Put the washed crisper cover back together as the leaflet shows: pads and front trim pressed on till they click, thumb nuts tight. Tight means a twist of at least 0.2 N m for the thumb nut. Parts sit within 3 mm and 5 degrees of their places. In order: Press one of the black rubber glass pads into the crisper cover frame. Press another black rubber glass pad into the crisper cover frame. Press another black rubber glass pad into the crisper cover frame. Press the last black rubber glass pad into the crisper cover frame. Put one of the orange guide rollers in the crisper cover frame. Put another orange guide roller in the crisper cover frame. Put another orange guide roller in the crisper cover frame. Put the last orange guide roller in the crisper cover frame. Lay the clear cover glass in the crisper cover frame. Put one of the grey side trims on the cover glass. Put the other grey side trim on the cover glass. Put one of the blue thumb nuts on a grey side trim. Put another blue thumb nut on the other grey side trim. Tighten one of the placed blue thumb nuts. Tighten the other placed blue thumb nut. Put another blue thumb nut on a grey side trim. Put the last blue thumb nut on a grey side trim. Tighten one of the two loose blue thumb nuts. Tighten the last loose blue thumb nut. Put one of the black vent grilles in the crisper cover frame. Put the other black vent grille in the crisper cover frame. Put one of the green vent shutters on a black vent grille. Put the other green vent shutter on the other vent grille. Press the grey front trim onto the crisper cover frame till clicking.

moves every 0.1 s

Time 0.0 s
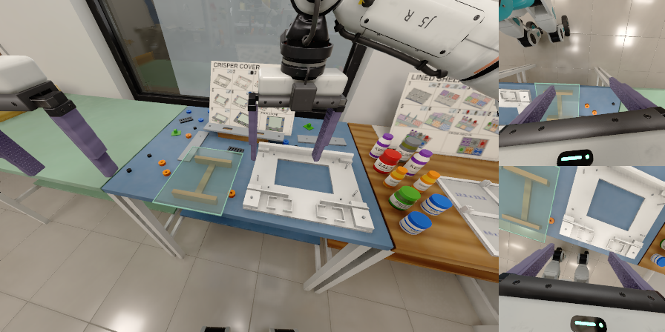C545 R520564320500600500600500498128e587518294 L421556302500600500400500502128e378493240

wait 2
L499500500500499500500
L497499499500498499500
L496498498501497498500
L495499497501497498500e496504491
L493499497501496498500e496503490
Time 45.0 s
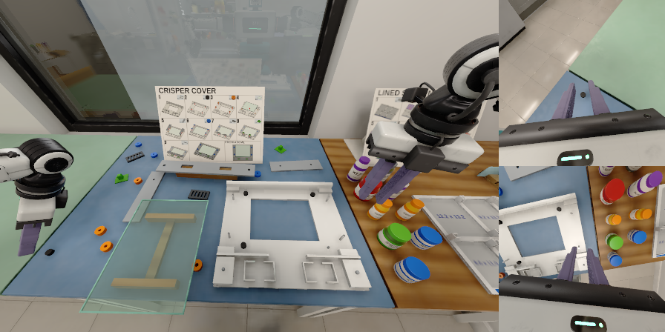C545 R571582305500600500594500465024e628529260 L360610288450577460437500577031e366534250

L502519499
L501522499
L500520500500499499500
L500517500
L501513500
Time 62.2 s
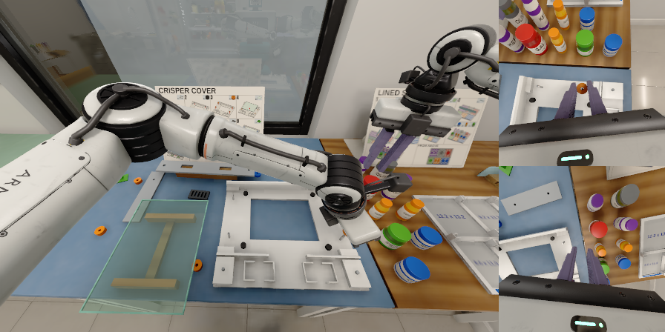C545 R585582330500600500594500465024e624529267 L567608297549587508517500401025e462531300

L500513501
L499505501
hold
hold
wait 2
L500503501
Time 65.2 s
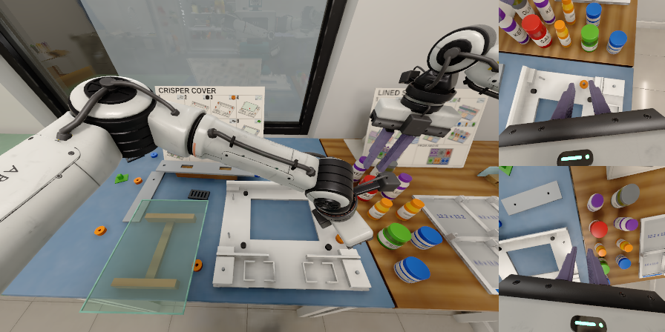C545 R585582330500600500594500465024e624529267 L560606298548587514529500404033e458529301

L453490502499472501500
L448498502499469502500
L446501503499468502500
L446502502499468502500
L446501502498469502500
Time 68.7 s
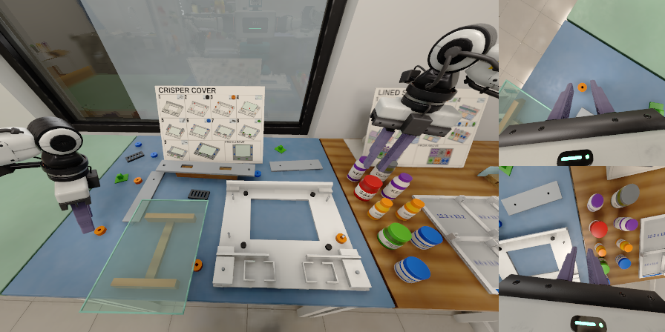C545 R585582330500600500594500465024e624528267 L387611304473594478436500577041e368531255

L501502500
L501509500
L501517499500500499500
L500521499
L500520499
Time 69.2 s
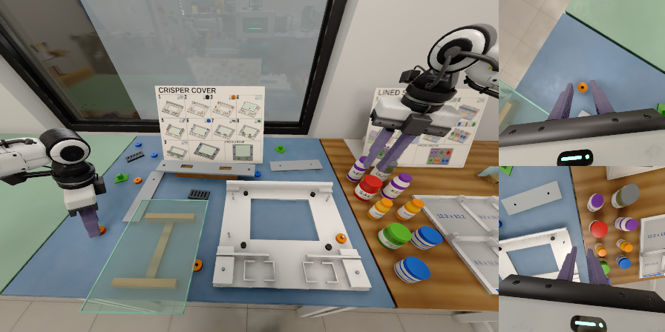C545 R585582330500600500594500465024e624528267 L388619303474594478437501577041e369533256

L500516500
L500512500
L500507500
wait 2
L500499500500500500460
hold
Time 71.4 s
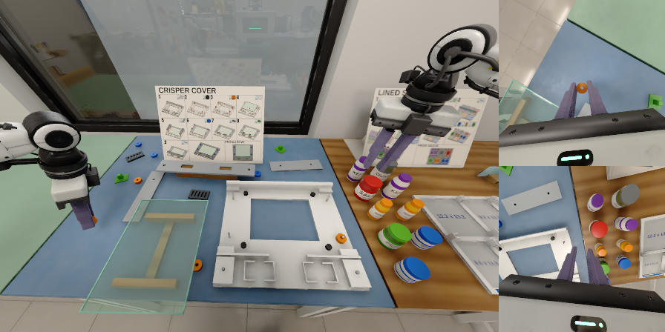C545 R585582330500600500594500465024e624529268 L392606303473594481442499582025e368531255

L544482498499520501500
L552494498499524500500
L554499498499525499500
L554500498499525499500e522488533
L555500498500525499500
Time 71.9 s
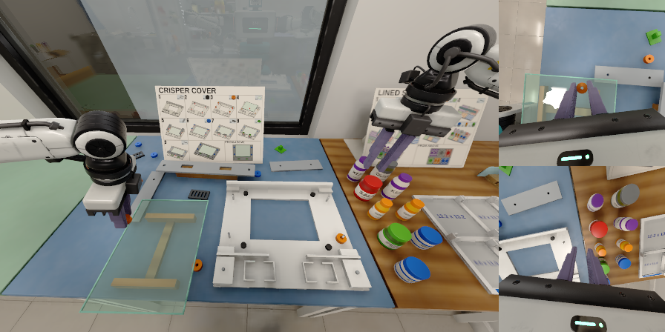C545 R585582330500600500594500465024e624529268 L418603302466594493480500598025e377525270

L555500498500525499500
L555501498500525499500
L555501498500525499500
L555500498500525499500e543492531
L555500498499525499500
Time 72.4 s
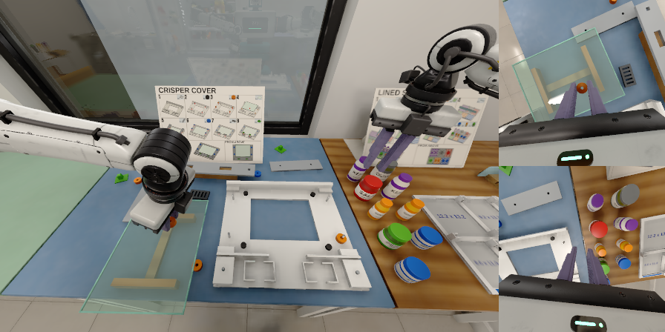C545 R585582330500600500594500465024e624528267 L451603301467594512533500594025e398520289

L555500498500525499500
L555501498500525499500
L554501498500525499500
L550507498500524499500e543503513
L544515499500521499500e538506510
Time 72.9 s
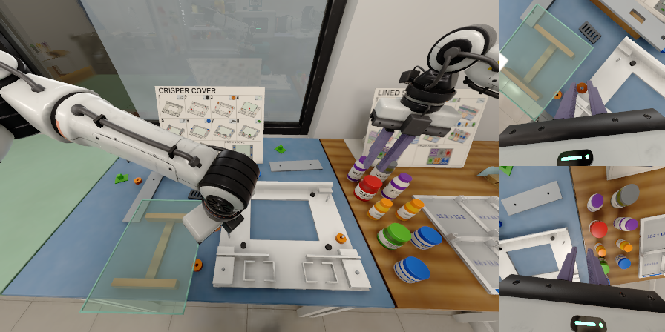C545 R585582330500600500594500465024e624529267 L480605300476594525572500569025e424521300

L527520500500513499500
L511521500500505499500
L502513500
L500504500
hold
hold
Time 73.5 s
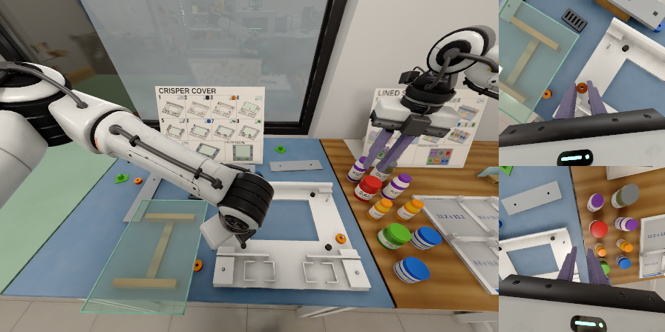C545 R585582330500600500594500465024e624529267 L485612300479594526577500563025e431525302

L499503500500500501500
L499507501
L500510501
L500512500
L500513499
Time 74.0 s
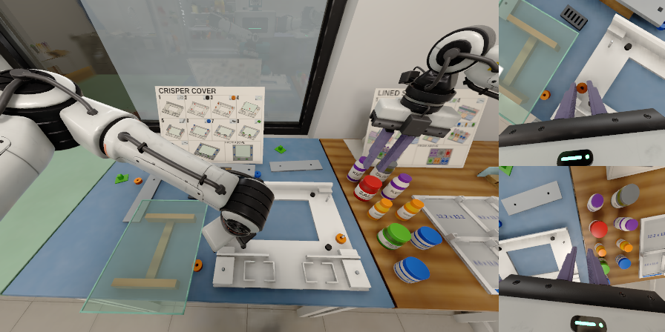C545 R585582330500600500594500465024e624529267 L485616300478594526577500563025e432527303

L500514500
L500512500
L500509500
hold
hold
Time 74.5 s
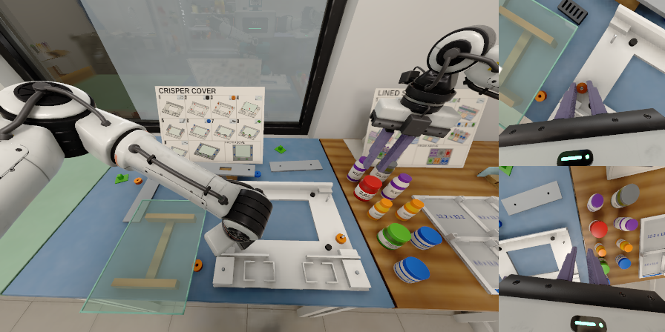C545 R585582330500600500594500465024e624529267 L485621300478594526577500563025e433531303

L500501500500500500514
L500501500500500500508
hold
hold
hold
hold
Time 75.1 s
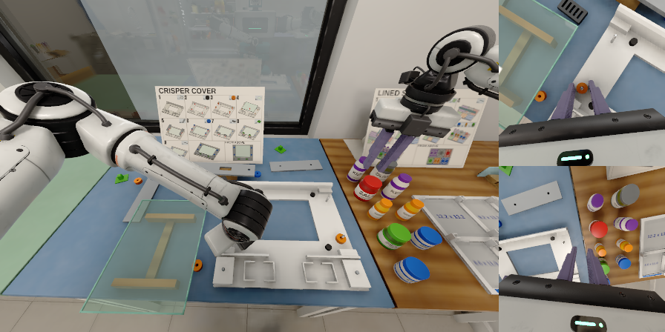C545 R585582330500600500594500465024e624529267 L485622300478594526577500563033e433531303

hold
hold
L500489500
L498476501
L492466505499499500500
L483463509498497499500
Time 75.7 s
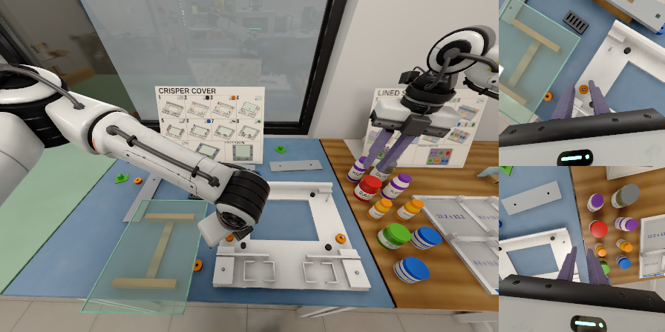C545 R585582330500600500594500465024e624529267 L483610301478594525577500564033e429526302

L470473517498495498500
L461488523497493497508e450492484
L457497525496492497500
L456499525497493497500
L455500525497493497500
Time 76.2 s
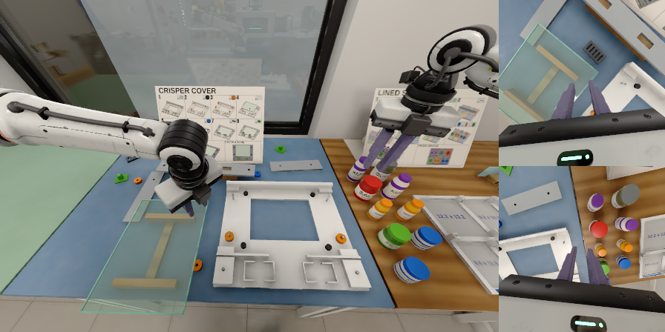C545 R585582330500600500594500465024e624529267 L461605314482597517568500573038e403522293

L456500525497493497500
L456500525497493497500
L456500526498492497500e473504478
L456500526498492497500e479503481
L457499525498493497500e482504483
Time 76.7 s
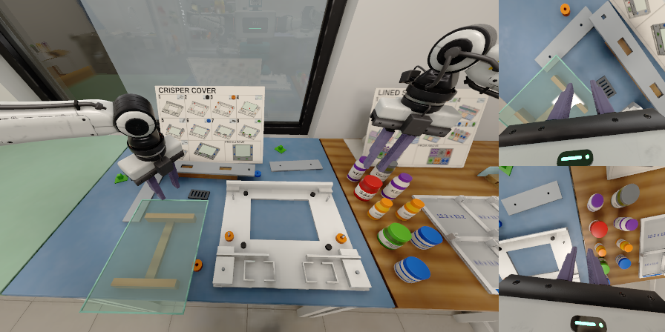C545 R585582330500600500594500465024e624529267 L436605328486599509557500582041e386525280

L457500525498493496500e485505485
L456500525498493496500
L456500525498493496500
L457500525498493496500
L456500526498493497500
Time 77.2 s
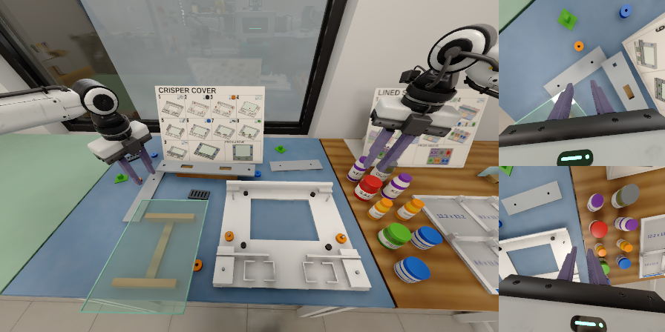C545 R585582330500600500594500465024e624529267 L415604341494600503546500589041e380528275

L456501525499493497500
L459505524499493497500e505503506
L463511521499493497500
L476515515500496498500
L489517507
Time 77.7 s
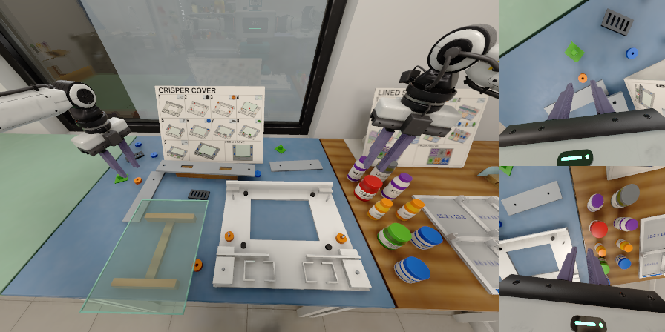C545 R585582330500600500594500465024e624529267 L394610352500600500536500593041e383532278

L497511503
hold
L501500500500499500500
L501500500
hold
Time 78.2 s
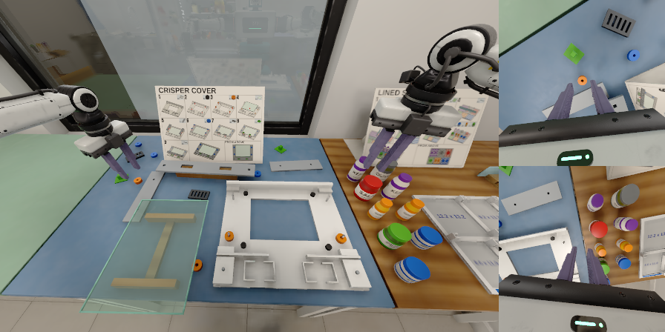C545 R585582330500600500594500465024e624529267 L393612353500600500535500594041e383533279

L500502500
L500510500
L501519501
L501522501
L500521501
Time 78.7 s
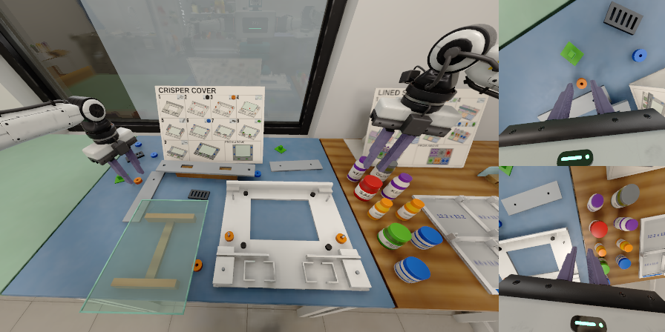C545 R585582330500600500594500465024e624529267 L394618353500600500535500594041e384536280

L500517500
L500513500
L500507500
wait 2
L500499500500500500460
hold
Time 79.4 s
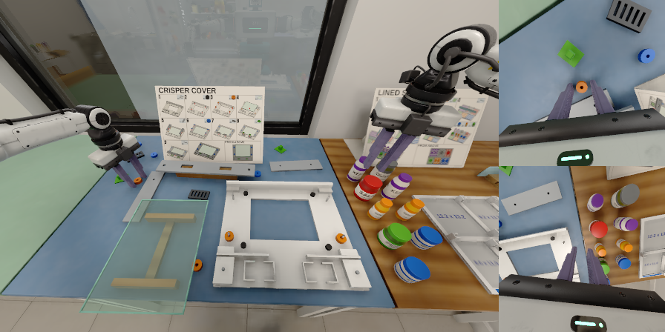C545 R585582330500600500594500465024e624529267 L394624353500600500535500594041e385539281

hold
hold
hold
hold
hold
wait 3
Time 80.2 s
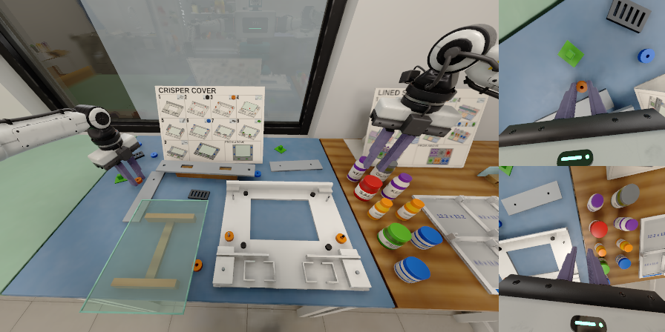C545 R585582330500600500594500465024e624529267 L394624353500600500535500594024e385539281

L500488500e498492499
L501475500500501500500e498486497
L505462499500503500500e497483496
L512457497500506500500e497482496
L527466493500513500500
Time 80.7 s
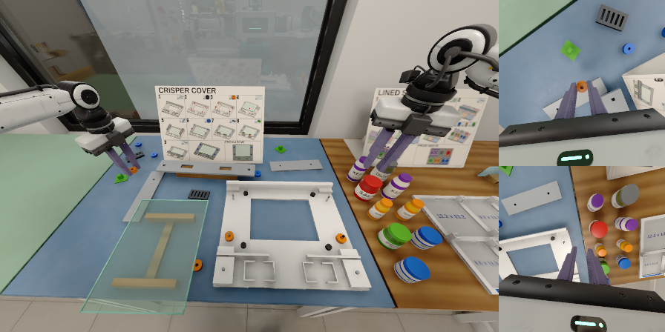C545 R585582330500600500594500465024e624529267 L398607352500600501542499591024e383532279

L542482490499520500500
L550493489499524500500
L552499488499525500500
L552501487499525500500e510495509
L553500487500525499500e512495511
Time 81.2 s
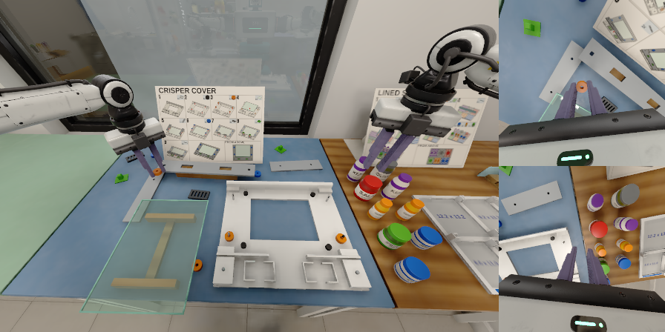C545 R585582330500600500594500465024e624529267 L425604346499600500578501563024e386529281

L553500488500525499500e514496512
L552501488499526499500
L552500488499526500500
L552500488500525500500
L552500488500525499500
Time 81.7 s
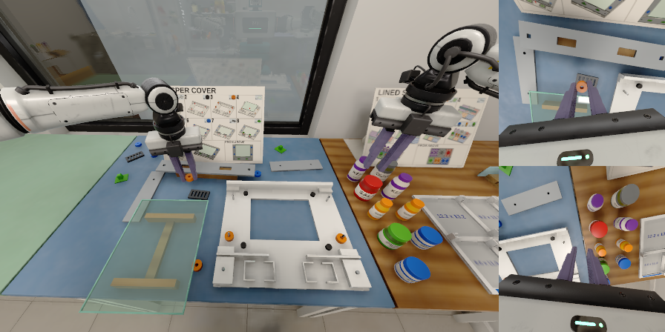C545 R585582330500600500594500465024e624528267 L454604339499600500598501518024e397528290

L553500488500525499500e527497516
L552500488500525499500e532496517
L551502488500525500500e534499516
L547509489500523500500
L540516491500519499500
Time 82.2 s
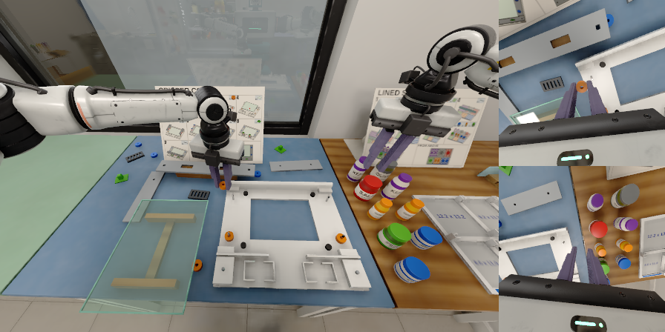C545 R585582330500600500594500465024e624529267 L482607332499600500596501472024e414528299

L525519494500512499500
L511519498500505499500
L503512500
hold
hold
hold
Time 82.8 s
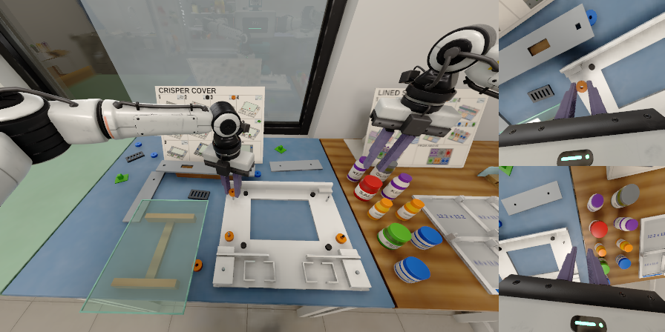C545 R585582330500600500594500465024e624529267 L487614331500600500594500465024e419532301

L499505500
L499510500
L499515500
L500517500
L500515500e503504501
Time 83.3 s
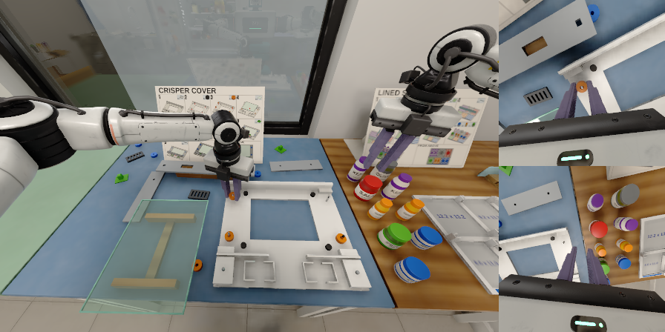C545 R585582330500600500594500465024e624529267 L486619331500600500594500465024e420536301

L500511500
L500505500
L500502500
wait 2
L500501500500500500515
L500501500500500500509
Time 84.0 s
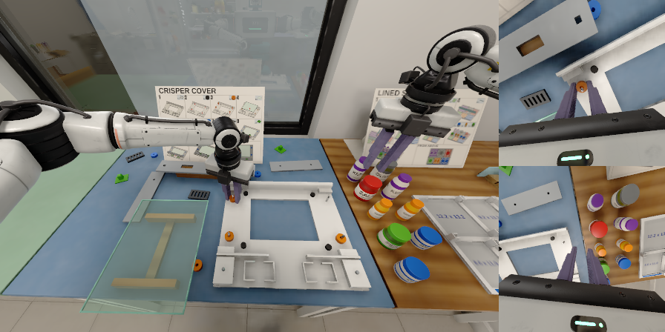C545 R585582330500600500594500465024e624529267 L486622331500600500594500465024e420536301

hold
hold
hold
hold
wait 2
L500487500
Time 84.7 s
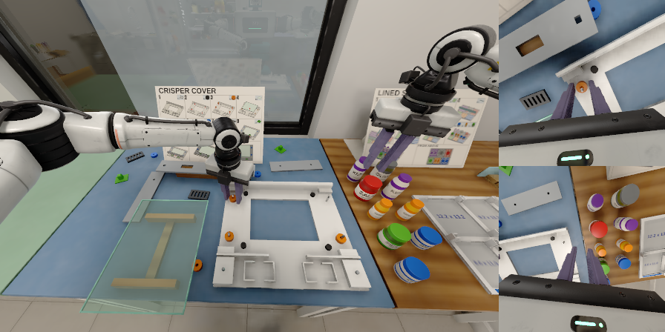C545 R585582330500600500594500465024e624529267 L486623331500600500594500465033e420536301

L500475499500499500500
L497470493500491500500
L494471486500481500527
L492481479500472500500e486485494
L491493475500466500500e487488494
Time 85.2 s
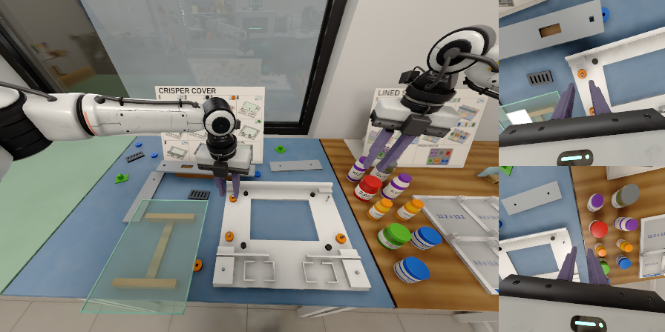C545 R585582330500600500594500465024e624529267 L484609326500600501600500491042e415529299

L490498474499464500500
L490499474499464500500
L490499474499464500500
L490499474499464500500
L489499474500464501500e487493493
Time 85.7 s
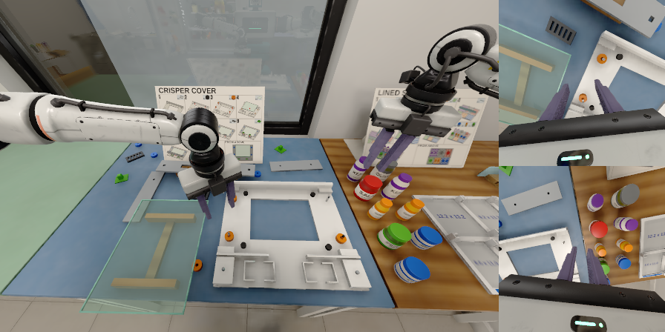C545 R585582330500600500594500465024e624529267 L479608313500600501586499550060e406526295

L489498474500464501500e489492493
L490498474499464500500e489495493
L490499475499465500500e488495493
L490499475499465500500
L491499476499467500500
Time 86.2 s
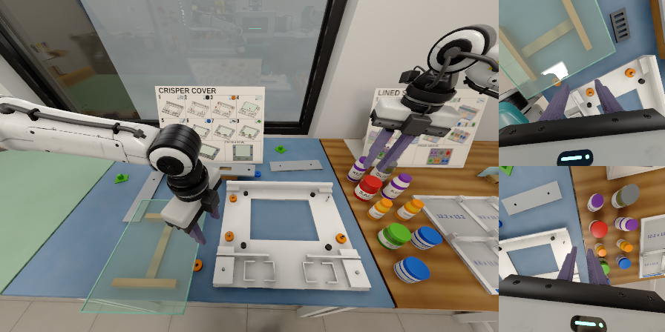C545 R585582330500600500594500465024e624529267 L473607297500600501529499596060e400523291

L493499482499475500500
L495499488500484500500
L498500494500492500500
hold
L500500500
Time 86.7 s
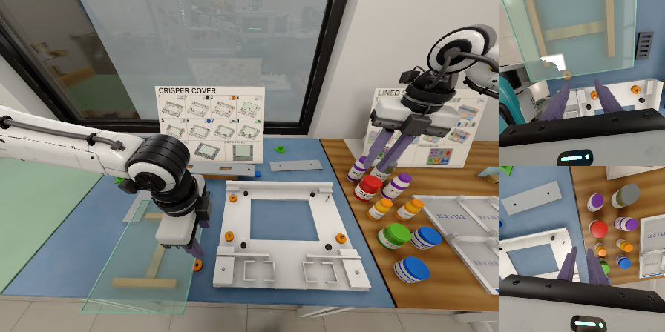C545 R585582330500600500594500465024e624529267 L471607291500600501502499600060e397523290

hold
L500501500
L500508500
L501516500499499501500
L501520501
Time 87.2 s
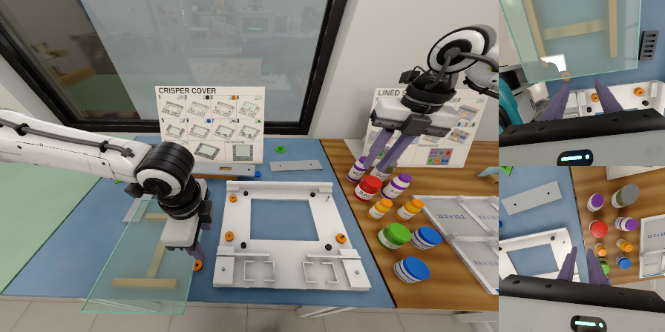C545 R585582330500600500594500465024e624529267 L471612291499600500501500600060e398525291

L500521501
L500518500
L500513499
L500507499
hold
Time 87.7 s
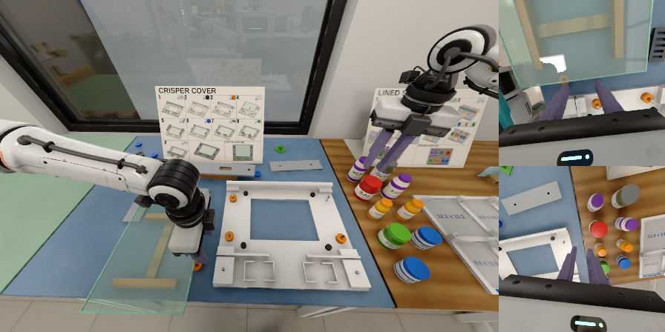C545 R585582330500600500594500465024e624529267 L471619291499600500501500600060e400530292

hold
L495499500
L491499501e491496494
L489500500
L488500500
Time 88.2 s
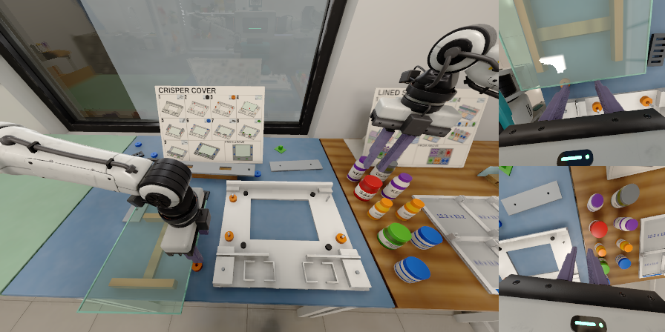C545 R585582330500600500594500465024e624529267 L467618291500600500501500600060e396529290

L488500500
L490500500
L497500500
L503500500
L504500500
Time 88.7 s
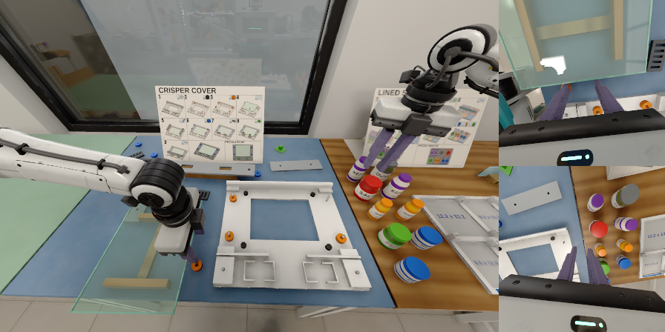C545 R585582330500600500594500465024e624529267 L465618291499600500501500600060e394529288

hold
hold
hold
R491502496500503500517 L500489501
R480504492500507500500 L498478504
R467506487500510500500 L491474517
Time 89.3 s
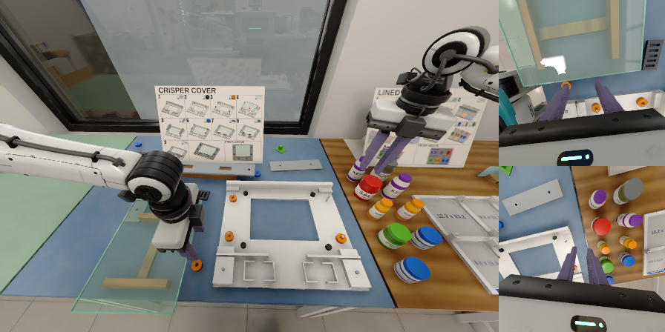C545 R581583328500600500592500460024e623529268 L465614292499600500501500600060e393526287

R458507483500513500500 L484476531
R453508481500514500500 L478482540e486492487
R453509481500515501500 L476488544e489496490
R453510480500515501500 L476490545500500500500e495499495
R453510480500515501500 L476490545e497499497
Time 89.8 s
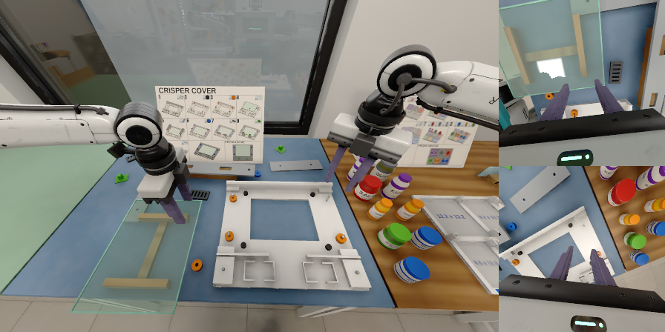C545 R559587319500600501580500440041e617529276 L455605311500600499501501600060e387524282

R453509481500515500500 L476490544e500500500
R453509481499515500500 L477491542e502500502
R452509481499515501500 L482493533e503500503
R452509480500515501500 L488496522e504498503
R453508480500515501500 L495498511e503498502
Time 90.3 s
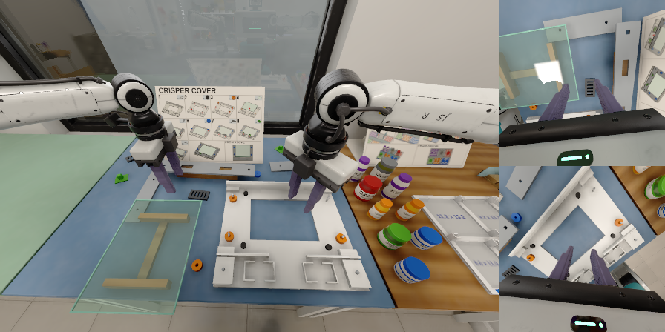C545 R530593307501600500557499418041e602528288 L443600333500600499501501600060e389523283

R453508481500515501500
R453509481500515501500
R453509480500515501500
R453509480500515501500
R453509480500515501500
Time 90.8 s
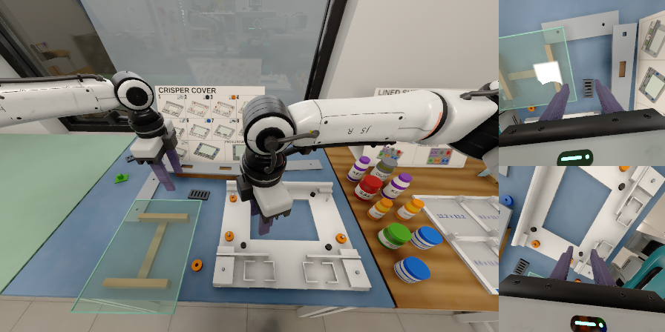C545 R504597296501600500532500405041e578528298 L443600334500600499501501600060e389523283

R453509481500515501500
R453509481501515500500
R453509481501515500500
R453509481500515501500
R456514482500514501500
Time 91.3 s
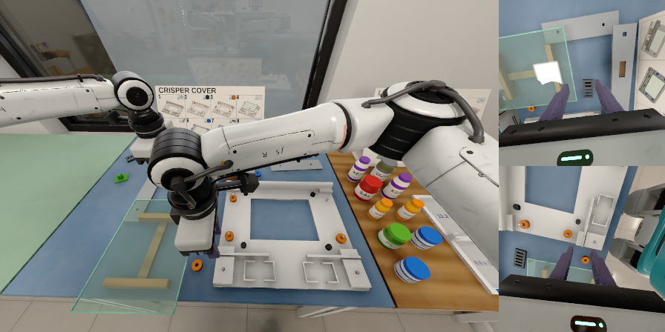C545 R478603286501600500503500400041e551530300 L443600334500600500501500600060e389523283

R462519484500512501500
R476521490500507501500
R490519496500503501500
R497511499 L500500500
hold
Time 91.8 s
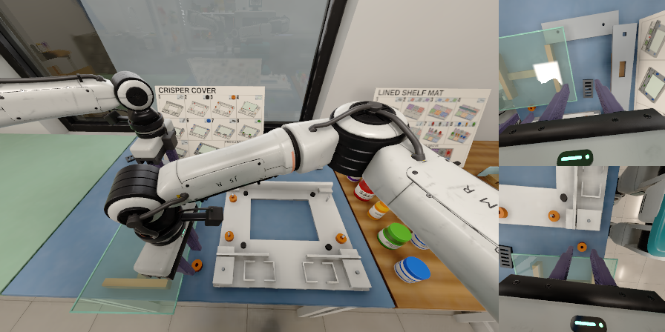C545 R466612281501600500490500400041e538535298 L443600334500600500501500600060e389523283

R500500500
hold
R501502500
R500509500
R500518500501500501500
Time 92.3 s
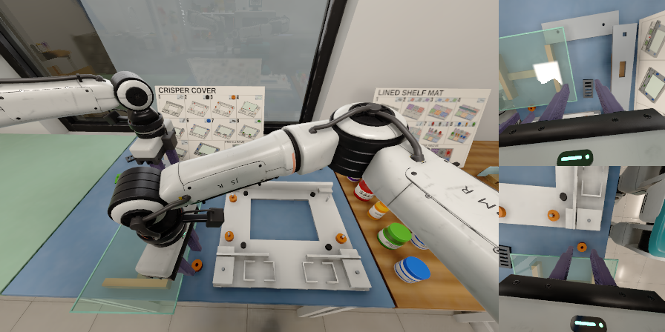C545 R466614281500600500491500400041e538536298 L443600334500600500501500600060e389523283

R501521500
R501520500
R500516500
R499512500
R500507500
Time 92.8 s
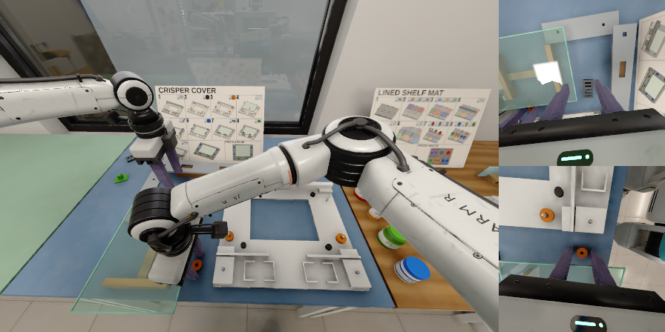C545 R466623281500600501491501400041e538541298 L443600334500600500501500600060e389523283

hold
hold
R500500500500500500460
hold
hold
hold
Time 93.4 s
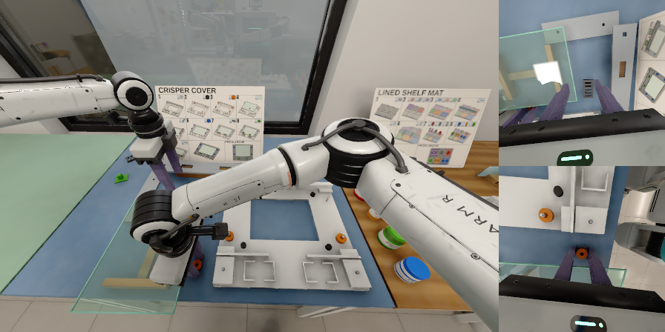C545 R467624281500600501491501400025e538541298 L443600334500600500501500600060e389523283

hold
hold
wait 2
R500487500
R501473501
R506461503500498500500
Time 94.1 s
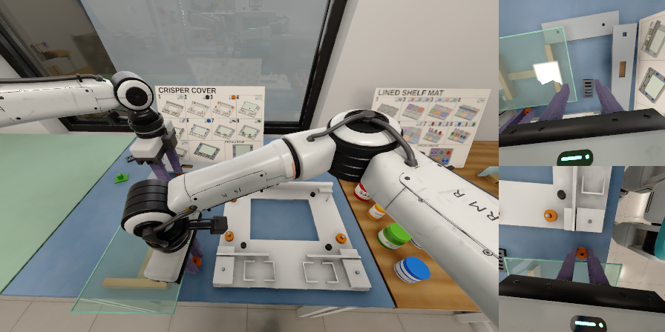C545 R467616281499600501491501400025e539538298 L443600334500600500501500600060e389523283

R513456506499494500500
R528467513499485499500
R542484520500478499500
R548495524500475499500
R550499525500474499500
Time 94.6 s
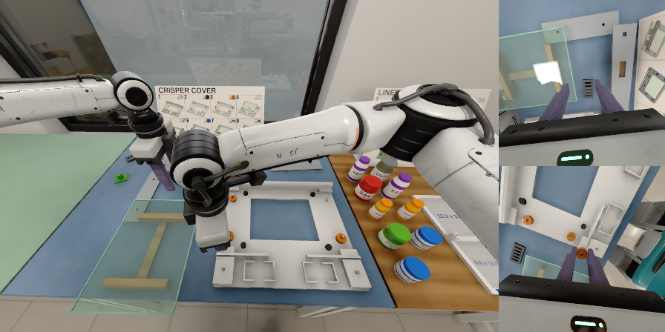C545 R486604291499600501526501404025e558531301 L443600334500600500501500600060e389523283

R550501524500474499500
R550501524500474499500
R550501524500474499500
R549501524500474499500e546498487
R549500524500474499500
